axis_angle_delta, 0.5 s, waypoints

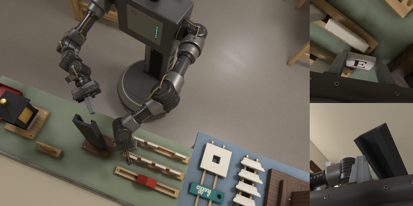R 665 98 356, 59 81 3, 77 -55 -31, 0. L 660 249 26, -7 -5 -100, 58 -82 0, 57. Base. Camera 857 448 1227, -38 -16 -91, -54 84 7

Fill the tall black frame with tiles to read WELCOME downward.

right position: 0.0 0.0 0.0
left position: -0.1 -0.3 9.4; rotation: 0.18 -0.92 -0.36 1.2; gripper: 4.7
